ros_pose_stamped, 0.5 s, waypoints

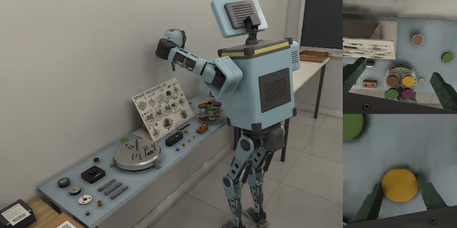R 554 -166 15, -3 8 -100, 96 29 -1, 57. L 471 200 337, 0 0 -100, 14 -99 0, 110. Base. Camera -1118 1245 895, 78 -46 -43, -54 -84 -7
right_pose: {position: {x: 0.5537, y: -0.1655, z: 0.0154}, orientation: {x: -0.594, y: -0.804, z: -0.021, w: 0.036}}
right_gripper: {position: 0.0572}
left_pose: {position: {x: 0.4714, y: 0.2001, z: 0.3366}, orientation: {x: -0.997, y: -0.073, z: 0.000, w: 0.002}}
left_gripper: {position: 0.1100}
base: {forward: 0.0000, left: 0.0000, turn_left: 0.000}

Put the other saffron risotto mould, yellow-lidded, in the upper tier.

right_pose: {position: {x: 0.5480, y: -0.1937, z: 0.0908}, orientation: {x: -0.599, y: -0.800, z: -0.022, w: 0.034}}
right_gripper: {position: 0.0470}
left_pose: {position: {x: 0.4713, y: 0.2001, z: 0.3367}, orientation: {x: -0.997, y: -0.073, z: 0.000, w: 0.002}}
base: {forward: -0.0001, left: 0.0001, turn_left: 0.000}
